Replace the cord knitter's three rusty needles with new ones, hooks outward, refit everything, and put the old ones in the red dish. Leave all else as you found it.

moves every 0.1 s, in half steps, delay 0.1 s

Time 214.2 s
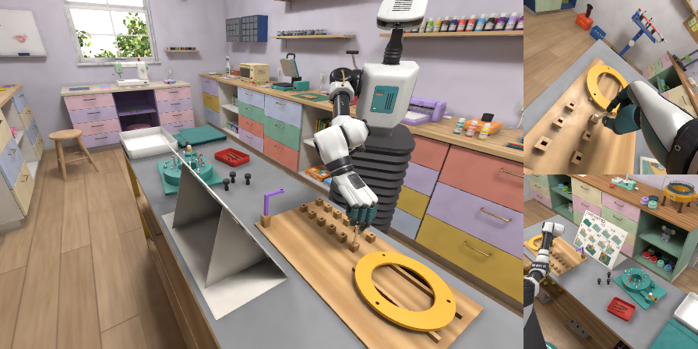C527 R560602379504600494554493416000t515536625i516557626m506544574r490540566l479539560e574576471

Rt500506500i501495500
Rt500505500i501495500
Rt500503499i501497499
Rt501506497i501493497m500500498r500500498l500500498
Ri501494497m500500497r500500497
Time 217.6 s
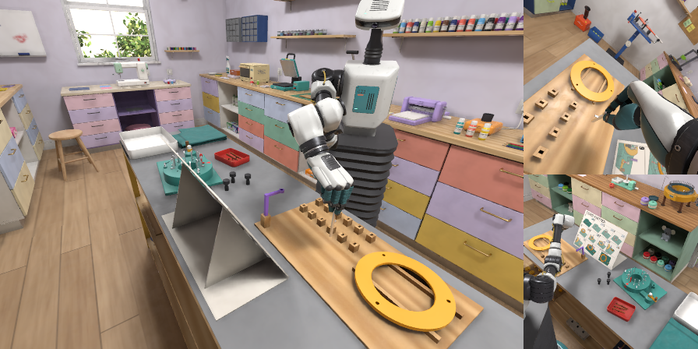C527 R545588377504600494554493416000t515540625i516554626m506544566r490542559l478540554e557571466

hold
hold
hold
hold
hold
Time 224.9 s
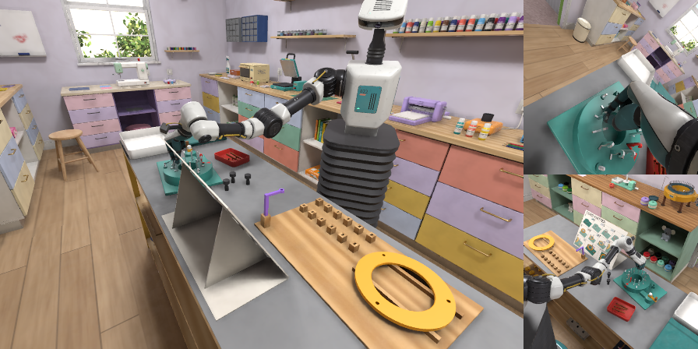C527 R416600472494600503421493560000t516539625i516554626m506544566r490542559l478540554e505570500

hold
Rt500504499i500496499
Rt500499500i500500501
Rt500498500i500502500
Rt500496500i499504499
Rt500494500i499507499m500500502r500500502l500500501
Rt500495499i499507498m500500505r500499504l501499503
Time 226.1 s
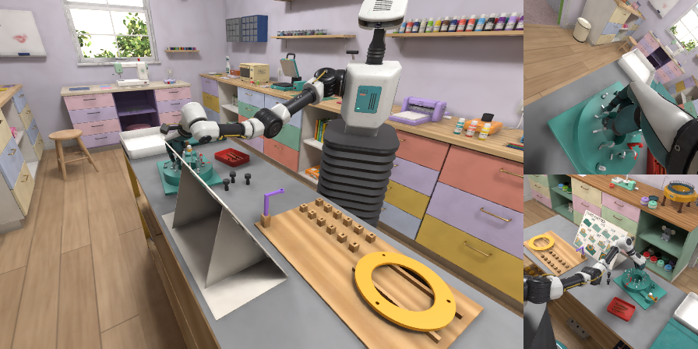C527 R416600472494600503421493560004t515533625i516561625m506544573r490541565l479539558e505570500

Rl500500501
hold
R504490502
R504476502
R504468502
R504466502
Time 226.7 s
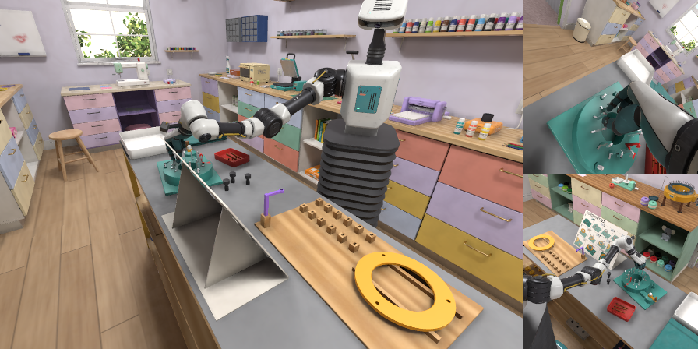C527 R416596472494600503421493560004t515533624i516561625m506544574r490540566l478539559e504569500

R504474502
hold
hold
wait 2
Rt500499501i500502501
Rt499489502i500513503m499501511
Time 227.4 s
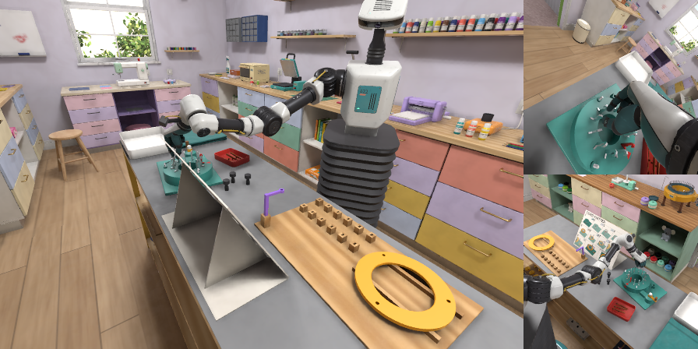C527 R416594472494600503421493560005t515532625i516562626m506543575r490540566l478539559e504568499

Rt499473502i502527502m498512532
Rt500462499i505535499m497541547
Rt501465496i505532496m500554538
Rt501478496i506520496m502545519
Ri504509498m503529503
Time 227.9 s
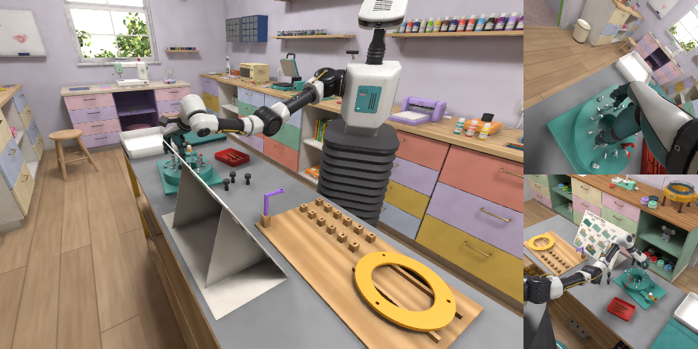C527 R416594472494600503421493560093t515491624i521603625m505593626r490540566l478539559e504568499

hold
hold
hold
R502472502t500512501i500488501m500488499
R506446500500498500500
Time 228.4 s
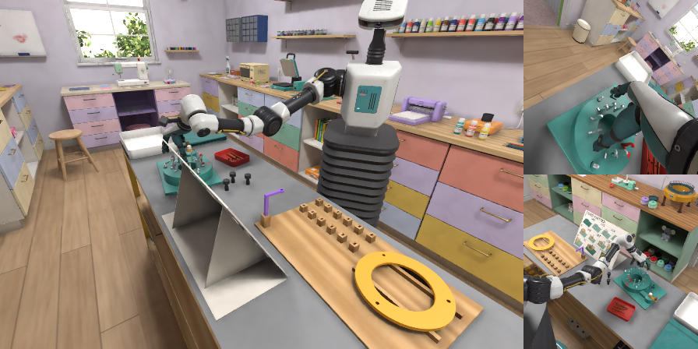C527 R416592472494600504420493560096t515490624i524603625m507604625r490540566l478539559e504567499

R516426490500492500500t500515501i500487500m500489500
R532426478500482500500t500512500i500489500m500487500
R560444454500466500500t500513500i500487500m500488500
R582474434500450498500t500512500i500487500m500488500
R594492424500442498500t500502500i500499500m500499500
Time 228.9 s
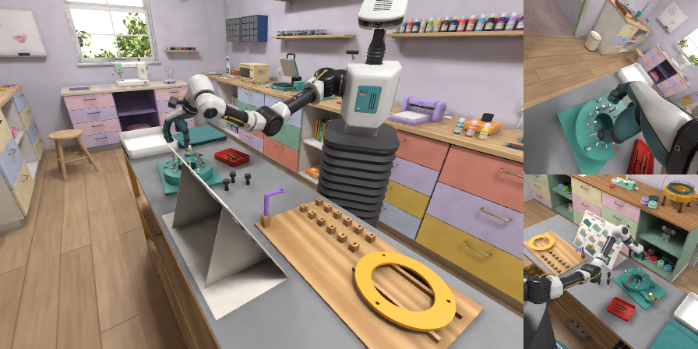C527 R429578460493600501406493535053t515513624i523580625m507582625r490540566l478539559e507570498

R598496420500440498500t500505500i500499500m500498500r500500498l501501499
R600498416500438496500t500503500i500498500m500496500r500500501l500500501
R598496416500438496500m500495500r500500501
R600496416500438498500t499500500i500499500m500499500r500500501l500500501
R600498418500438498500t500505500i500497500m500498500r500500498l501501499
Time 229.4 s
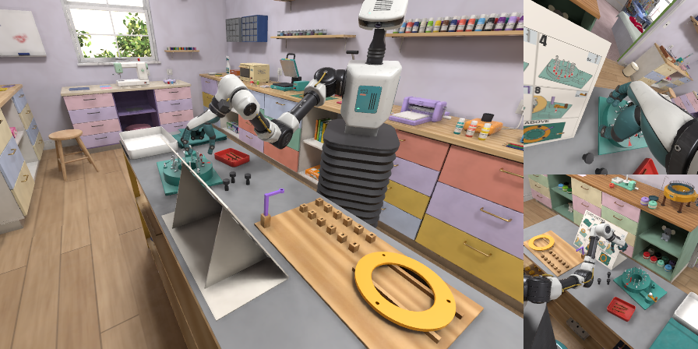C527 R452578440495600499401495485048t515516624i523578625m507579625r490540566l478539560e518581493

R600498416500438496500t500501500i500499500m500499500r500500499l501500500
R596496418500440498500t500505500i500497500m500497500r500500498l500500498
R598496418500440498500t500498500i501500500m500499500r500500501l500500501
R598498418502438498500i500501500
R598496416502438498500i500501500l500500501
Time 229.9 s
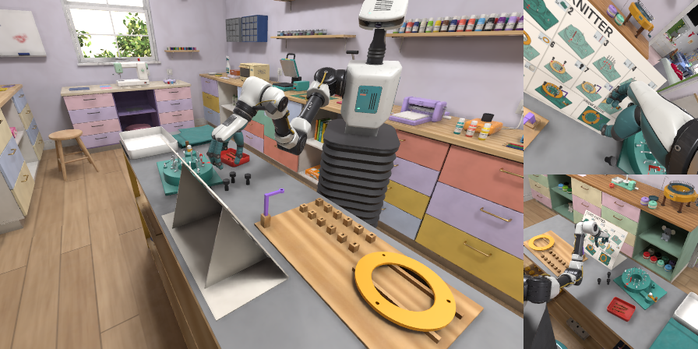C527 R478578417498600499425497434044t515517624i524577625m506577625r490540566l479539559e531583483

R600496416500438498500
R598498418500440498500
R598496418500440498500
R598496418502440498500
R598498418500440500500
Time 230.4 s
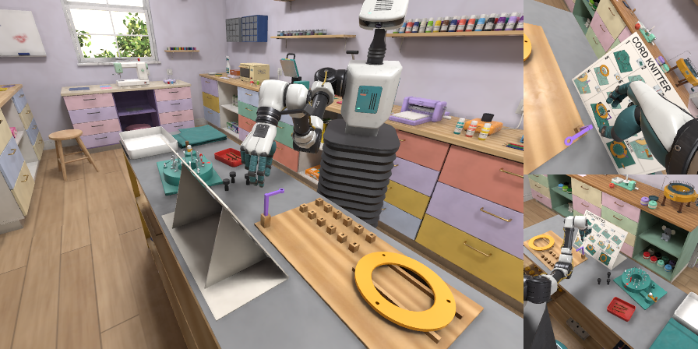C527 R506578392500600500478500403046t515516624i524577625m506577625r490540566l478539560e544576472

R594504422500442500500
R584512430500448500500
R562530450500462500500
R536548472500478500500
R516562488500490498500
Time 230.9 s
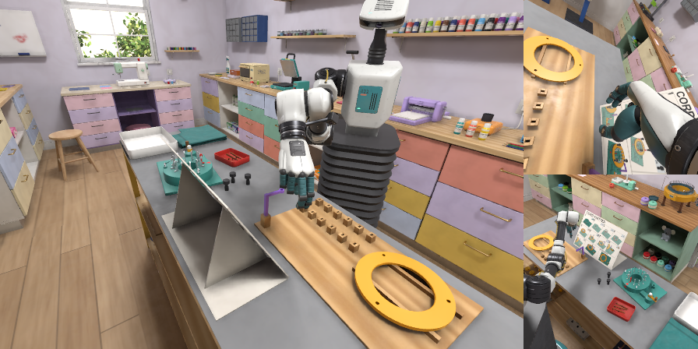C527 R522585379499600501512501401046t515516624i524577625m506577625r490540566l478539560e550568467

R506564498
R502568502
R502564502
R502558502
R502546502
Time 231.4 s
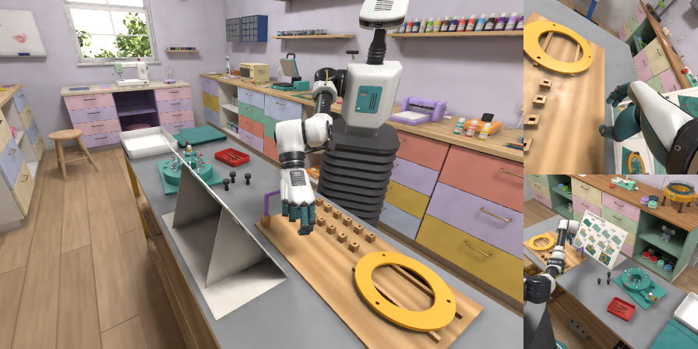C527 R523604378500600501514501401046t515516624i524577625m506577625r490540566l478539560e551575470

R502526502
R502508502
hold
hold
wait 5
R502496500 B501500503
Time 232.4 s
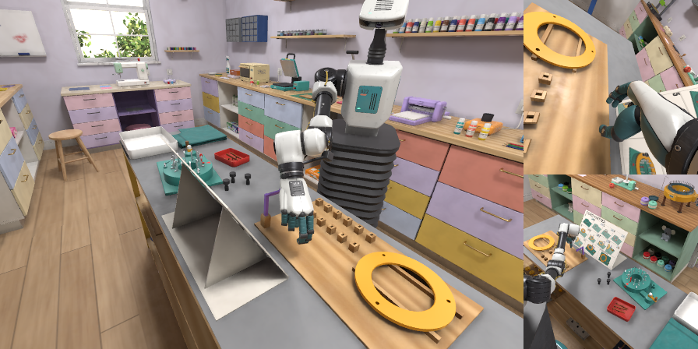C527 R523607378500600500514500401046t515516624i524577625m506577625r490540566l478539560e551576470

B506500514
B512499529
R502500498 B518499545
B523500558
B527500566
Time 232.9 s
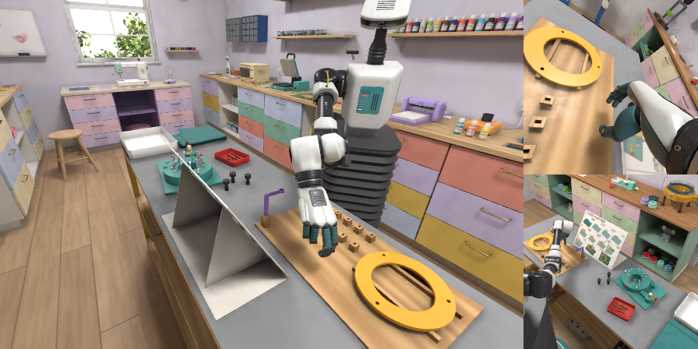C527 R540606361500600500526500403046t515516624i524577625m506577625r490540566l478539560e557576456

B529500570
B529500571
B526500566
B522499556
B518499545
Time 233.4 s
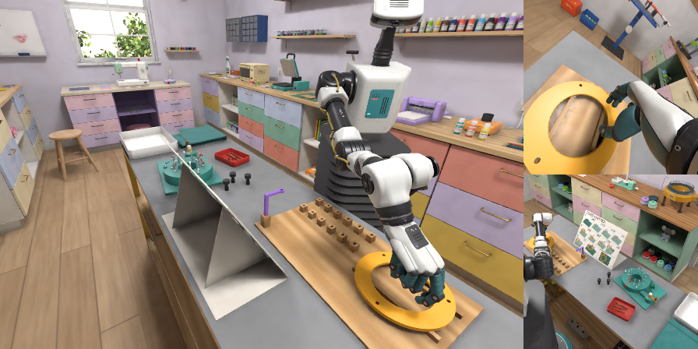C527 R580607335500600501548501412046t515516624i524577625m506577625r490540566l478539560e574577432

B511500529
hold
hold
hold
hold
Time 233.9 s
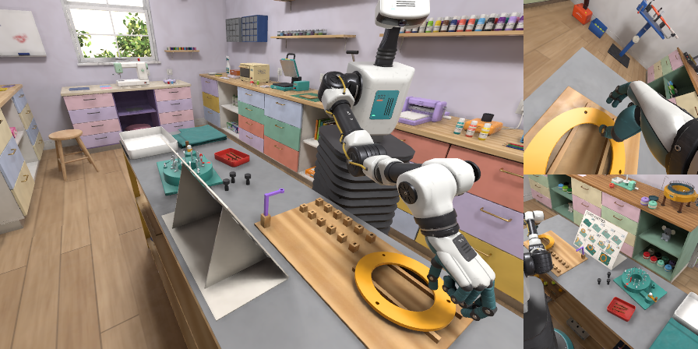C527 R589606331500600500553500415046t515516624i524577625m506577625r490540566l478539560e578577427

hold
hold
hold
hold
hold
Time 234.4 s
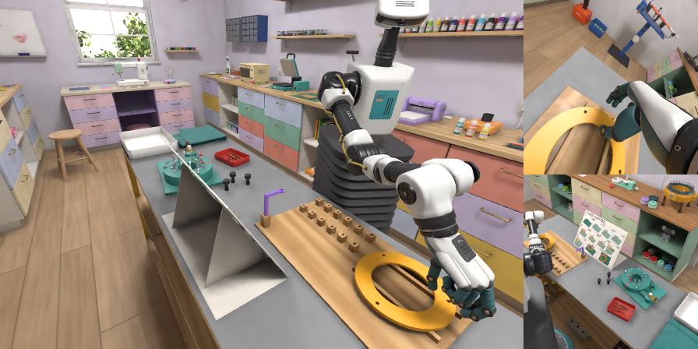C527 R589606331500600501553500415046t515516624i524577625m506577625r490540566l478539560e578576427

hold
hold
R500500500
R500504500
hold
hold
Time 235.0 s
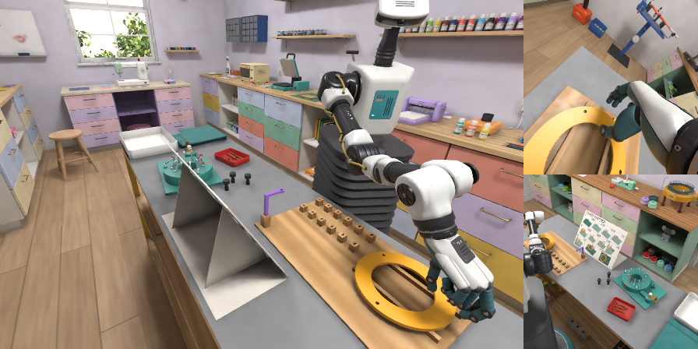C527 R589608331500600501553500415046t515516624i524577625m506577625r490540566l478539560e578576427

hold
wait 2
R496510500496500498500
R492524498492500496500
R494534498
R498534500
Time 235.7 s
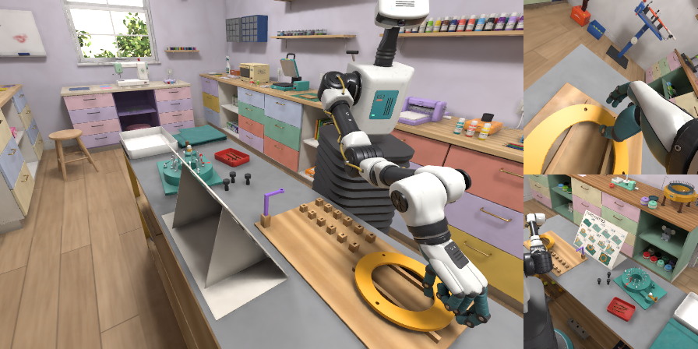C527 R588612330502600497553497415046t515516624i524577625m506577625r490540566l478539560e576579428

R500530504
R500520504
R502508504
hold
hold
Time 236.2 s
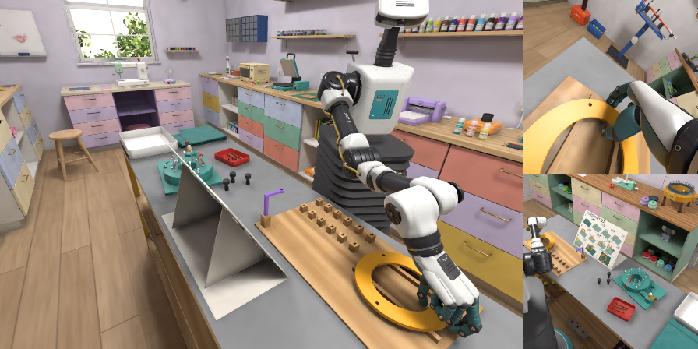C527 R588618330502600497553497415046t515516624i524577625m506577625r490540566l478539560e576581429

Rt500505500i500495500m500495500
hold
Rt500505500i500495500m500495500
Rt500505500i500495500m500495500
Rt500504500i500495500m500501500
Rt500504500i500495500
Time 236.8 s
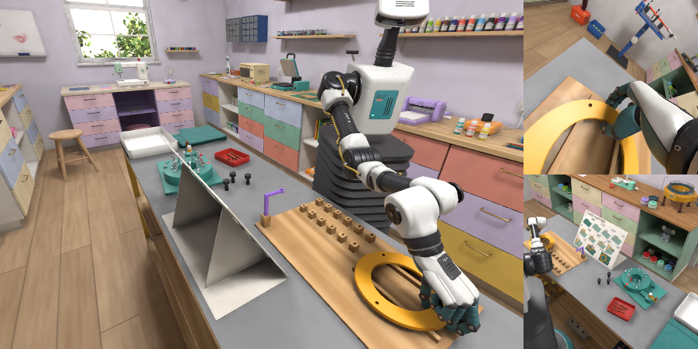C527 R588618330502600497553497415034t515522625i524571626m506571625r490540566l478539560e576581429

Rt500506499i500497499m500497499
Rt501518495i499491497m499490497r500500497l500500498
Rt503529490i498486495m499485495l501500497
Rt503530489i498484495m499486495r500500497
Rt503530490i498484496m500485495r500500497l501501497
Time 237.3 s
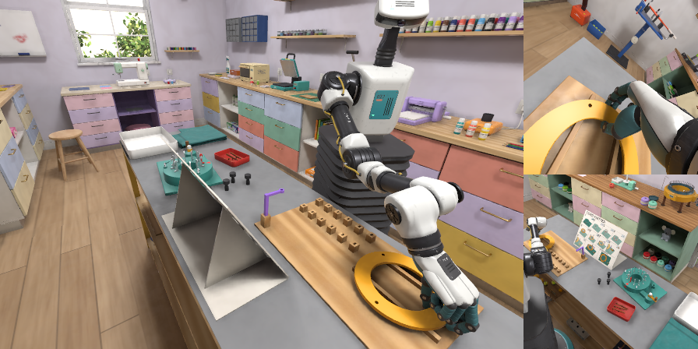C527 R588618330502600497553497415030t515525624i524570625m506570625r490540563l479539557e576581429

Rr500500497
Rl500500498
Rr500500497l500500498
hold
Rr500501497l500501498
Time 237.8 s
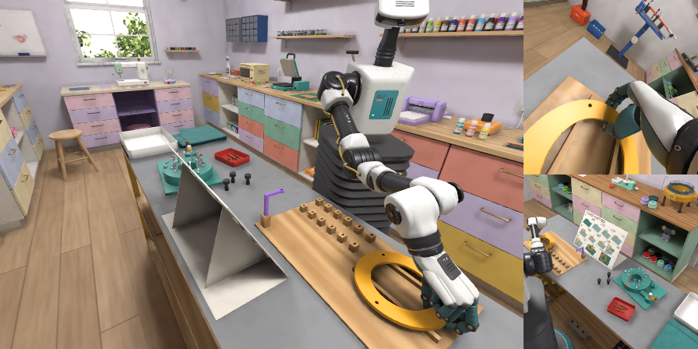C527 R588618330502600497553497415030t515524624i524569625m507570625r490540559l479540553e576581429

hold
hold
R502492502504500502500r499501499l500501498
R502488500508500506500
R502476500
R502464502r500501499
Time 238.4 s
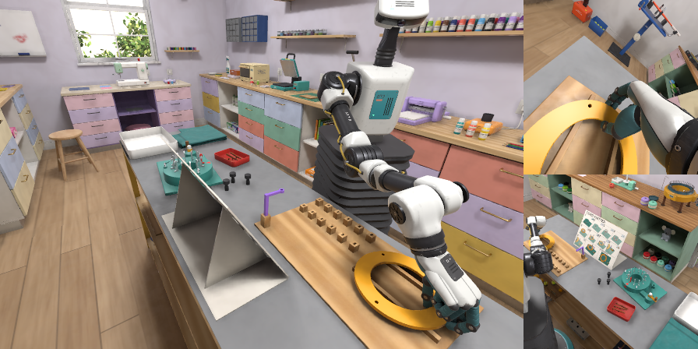C527 R588616330500600501553501415030t515524624i524569625m507569625r490542557l478541551e577578428

R502452504
R502442504
R502432502
R502428502502500502500
R502426502
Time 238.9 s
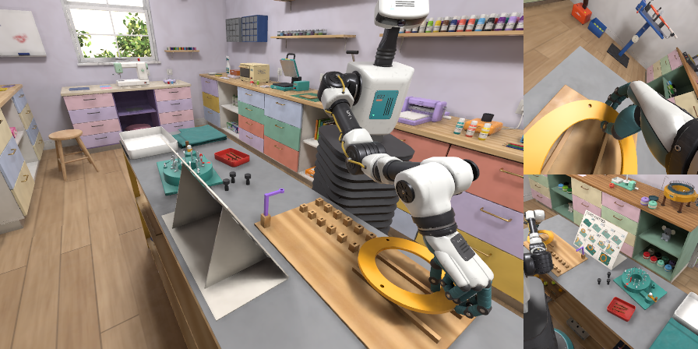C527 R588602330499600500553501415030t515524624i524569625m507569625r490542556l478541551e577574425

R502426504
R500434504
R500446504
R502468502
R502486502
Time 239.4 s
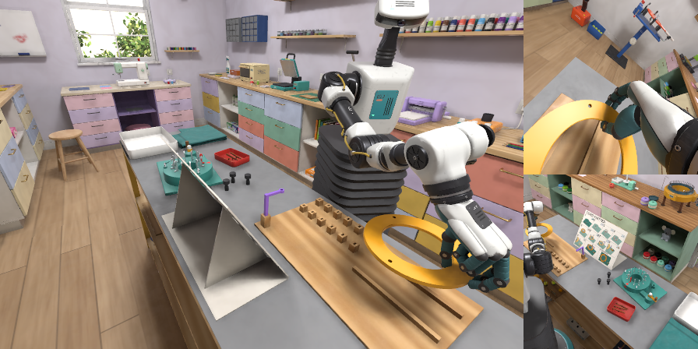C527 R588588330499600501553501415030t515524624i524569625m507569625r490542556l478541551e577567423

hold
hold
B499499500
B495497500
B490494500
B484491500
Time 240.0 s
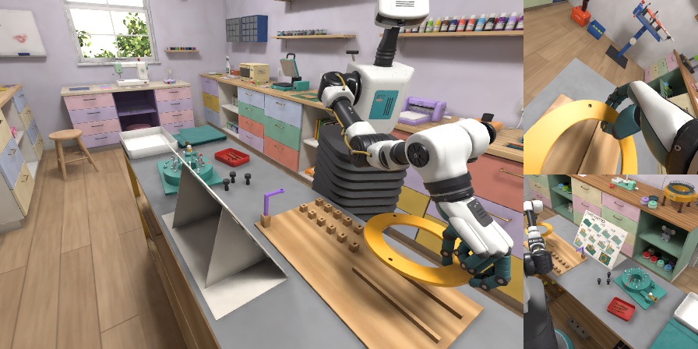C527 R587588331499600501553502415030t515524624i524569625m507569625r490542556l478541551e576568425

B479488500
B474485500
B469482500
B464479500
B460477499
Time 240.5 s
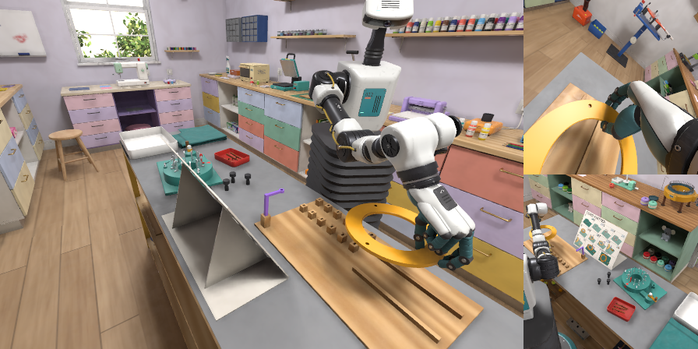C527 R578588344499600501553501415030t515524624i524569625m507569625r490542556l478541551e566568439

B457475499
B454473500
B450471500
B449470500
B447469499
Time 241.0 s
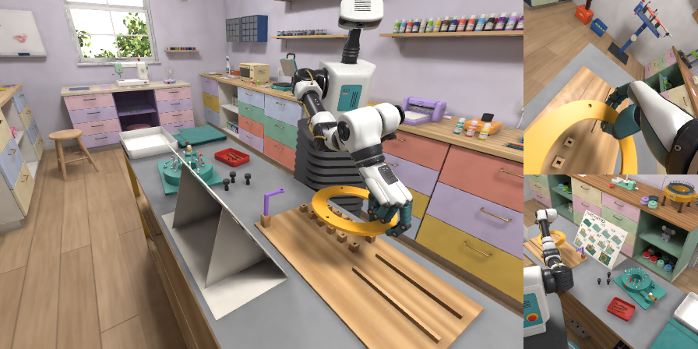C527 R562588367499600501553501415030t515524624i524569625m507569625r490542556l478541551e550568463

B445468499
B444468500
B444467500
B445467500
B446468499
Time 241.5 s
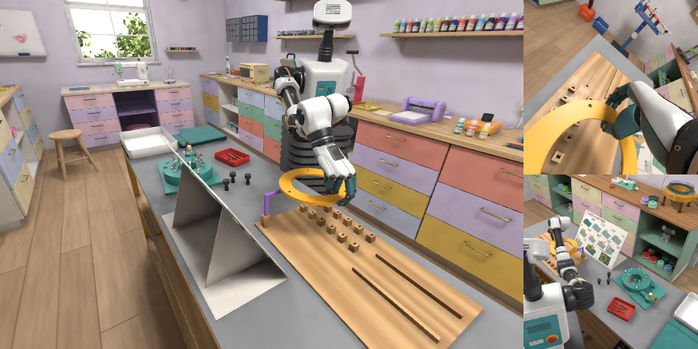C527 R542587395499600501552501415030t515524624i524569625m507569625r490542556l478541551e530567491

B447469499
B449471500
B452472500
B455474500
B458475500
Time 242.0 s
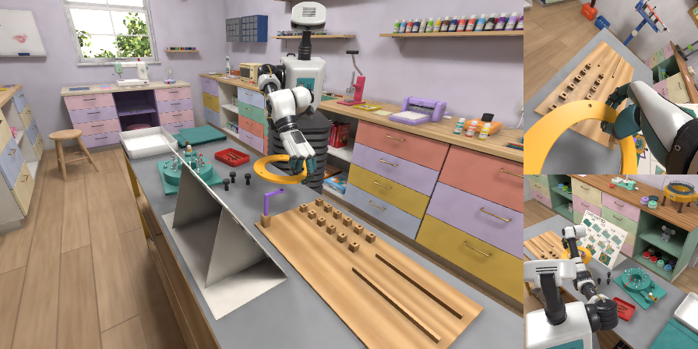C527 R524587422499600501552501415030t515524624i524569625m507569625r490542556l478541551e513567516

B462478500
R502496502 B466480499
B470483499
B475486500
B481489500
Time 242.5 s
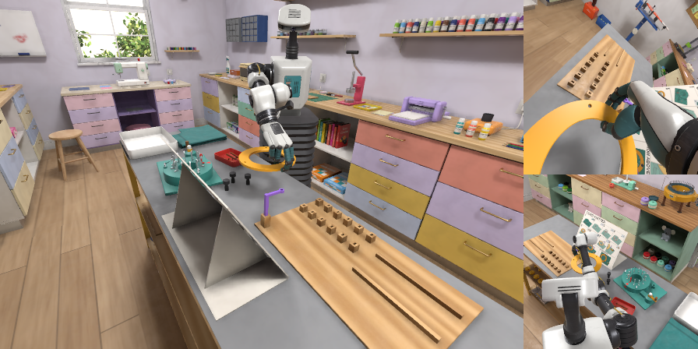C527 R512587439499600501552501415030t515524624i524569625m507569625r490542556l478541551e502567533

B486492500
B492495500
hold
hold
hold
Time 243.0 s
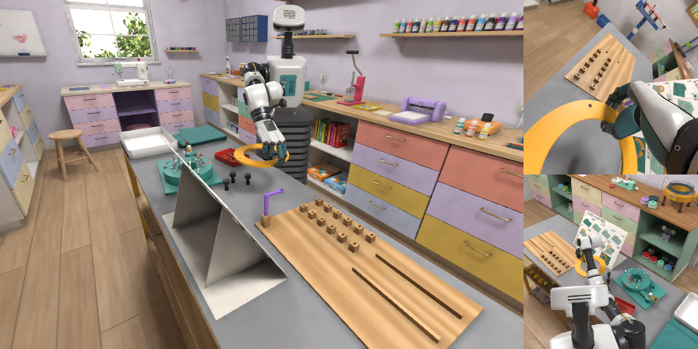C527 R509588444499600501552501415030t515524624i524569625m507569625r490542556l478541551e499567537

hold
hold
hold
hold
Rt504531489r500501500
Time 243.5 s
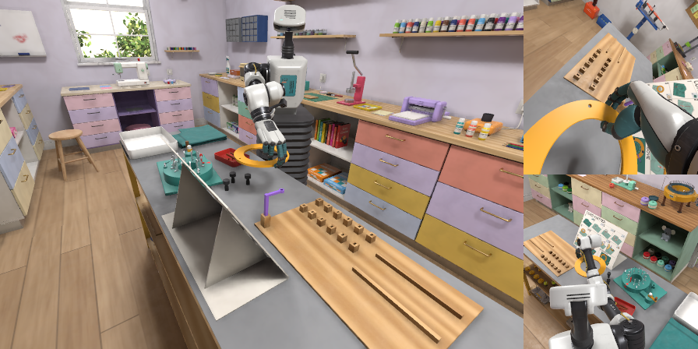C527 R509588444499600501552501415030t515524624i524569625m507569625r490542556l478541551e499567537

hold
hold
R498496504
R480496508500502500500
R456498512500506500500
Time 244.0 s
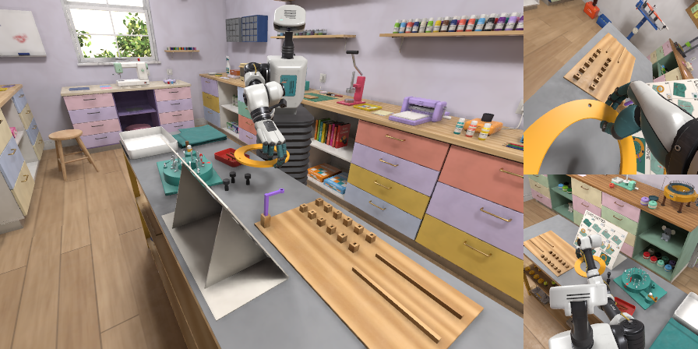C527 R507588444499600501552501414030t516524624i524569625m507569625r490543556l478542551e498568537

R426500518500510500500
R402502524502512500500
R388502526502514500500
R386500526502514500500
R386502526502514500500
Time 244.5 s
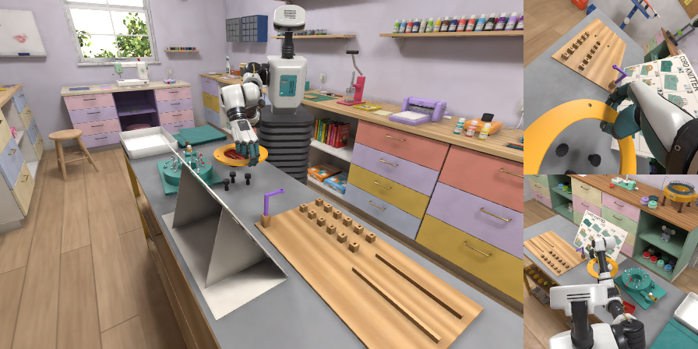C527 R481589450500600501542501409030t516524624i524569625m507569625r490543556l478542551e482576540

R386502526500514500500t502531489m499487496
R386502528500514500500
R382502528502516500500
R384500526502516500500
R386502526502514500500
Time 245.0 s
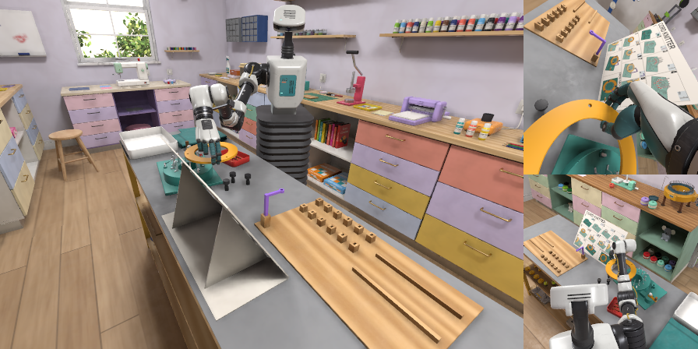C527 R450591456501600501529501404030t516524624i524569625m506569625r490543556l478542551e460578546

R390502526500514500500
R398502526500512500500
R428508518500508502500
R460512512500506502500
R486508506
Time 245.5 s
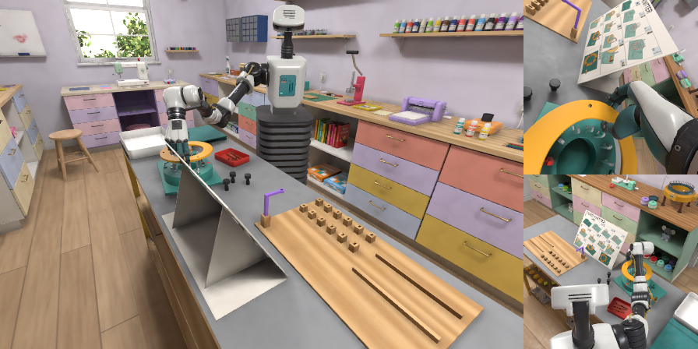C527 R427594461501600501520501402030t515524624i524569625m506569625r490543556l478542551e447576552

R498500504
hold
hold
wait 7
R504498506t502531489
R506502508500500502500
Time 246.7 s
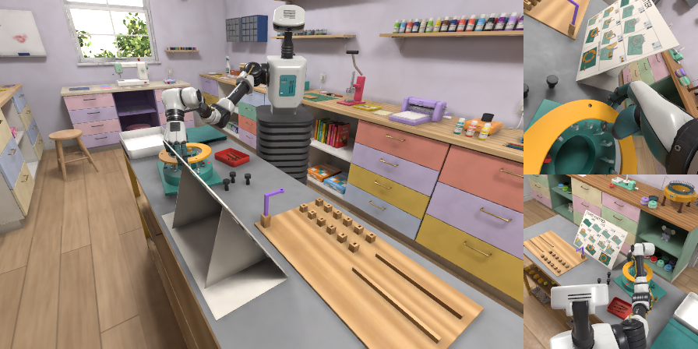C527 R427595462500600501520501402030t515524624i524569625m506569625r490543556l478542551e446577553

R504512508
R504520504500500502500
R502526504
R502524502
R502512502
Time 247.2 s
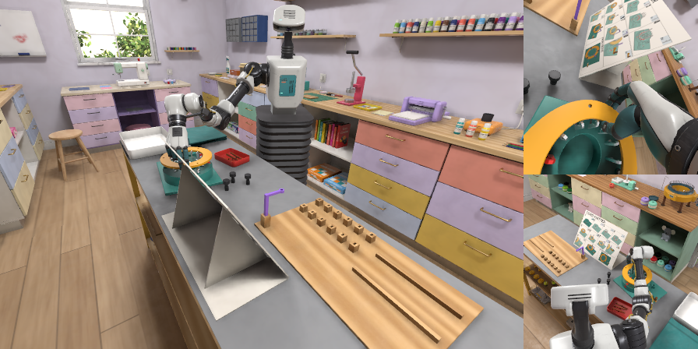C527 R427601462499600501520501402030t515524624i524569625m506569625r490543556l478542551e446580555

hold
hold
R502496504500502502500
hold
R502500502500502502500
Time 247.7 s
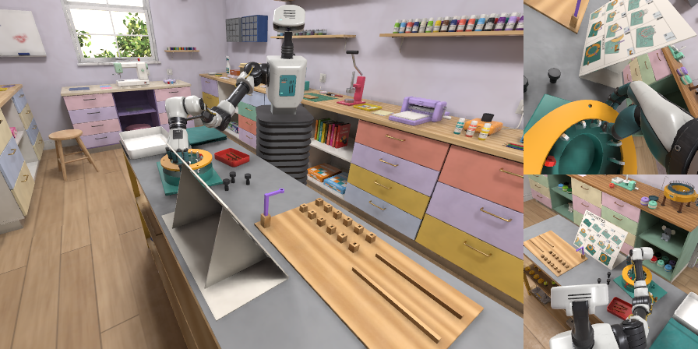C527 R427602462499600500519500402030t515524624i524569625m506569625r490543556l478542551e446581556

R502502502
R502504502
R502504502
R502504504502500500500
R502504504
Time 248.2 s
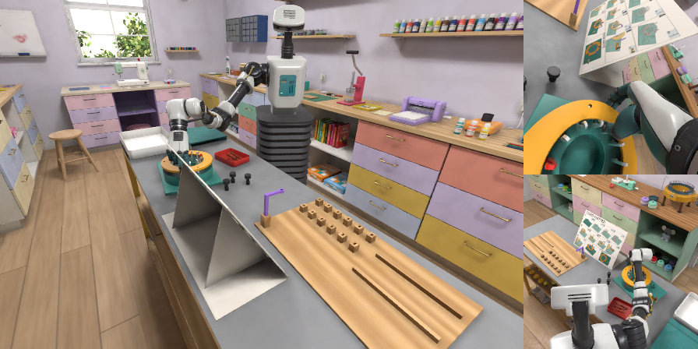C527 R427604462498600500518501402030t515524624i524569625m506569625r490543556l478542551e447582556

hold
R502498502
hold
hold
hold
R502502504
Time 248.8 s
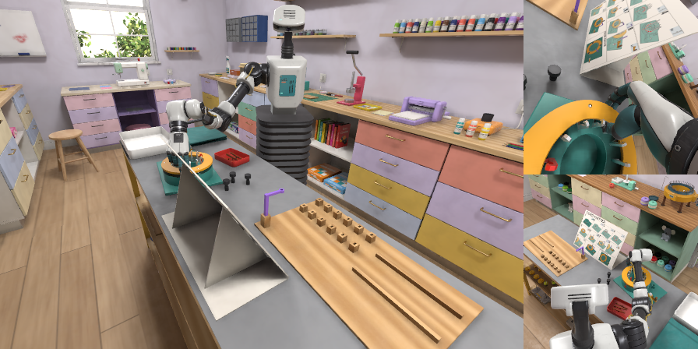C527 R427605462498600501518501402030t515524624i524569625m506569625r490543556l478542551e447582556

R502510504
hold
R502498502
hold
hold
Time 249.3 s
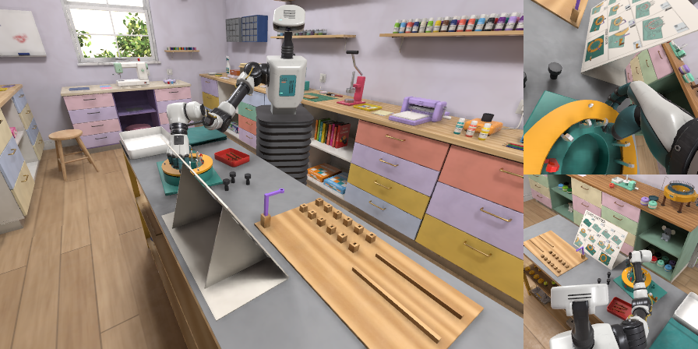C527 R427607462498600501518501402030t515524624i524569625m506569625r490543556l478542551e447583557

R502496502t501516496i499492499m500493498
Rt500500499i500499500m500499500
R502496502500500500500t500498500i500502500m500502500
Rt500496500i500504500m500504500
Rt500493500i500509500m500509500r500499502l500499501
Rt500493500i500507500m500507500r500500504l501498505
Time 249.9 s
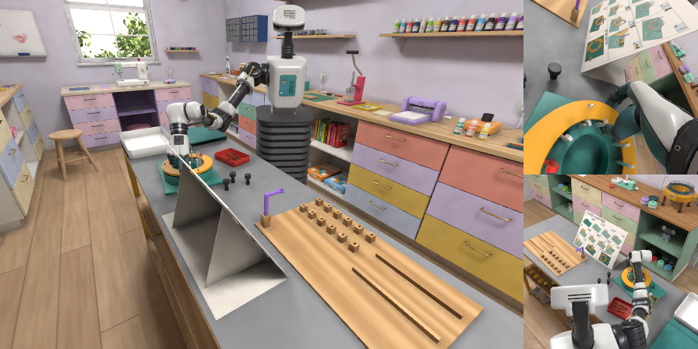C527 R427607462499600501518501402040t515519624i524574626m506574625r490543556l478541551e447583557

Rt500496500i500504500m500504500r500499505l500499504
Rt501500500r500497505l500499503
Rt500501500r500497504l500499504
Rt500501500r500498503l501499504
Rr500500502l501500504
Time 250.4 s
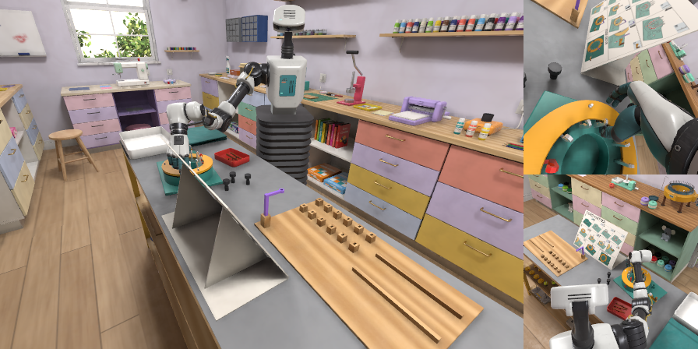C527 R427607462499600501518501402047t515516624i524578626m506578625r490540564l478539558e447583557

Rr500500502
hold
R502480502r500500501
R502454502
R502436504
R502432504
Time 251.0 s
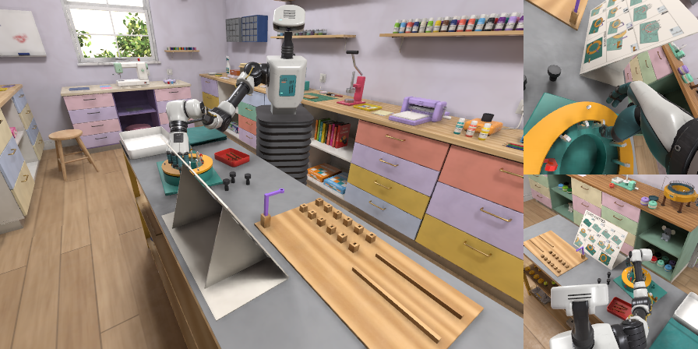C527 R427602462498600501518501402047t515516624i524578626m506578625r490540566l479539560e447580555

R502450502
R502474502
hold
hold
hold
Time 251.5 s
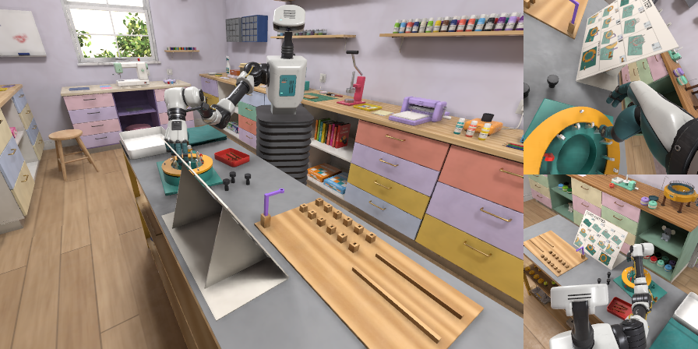C527 R427594462499600501518501402047t515516624i524578626m506578625r490540566l479539560e446578553

Ri500501500m500499500
Rt500494501i498508501m499490497
Rt500484501i495518501m499474480
Rt500476500i494524499m499469461
Rt501478498i494519497m500478455
Rt500486498m501492473
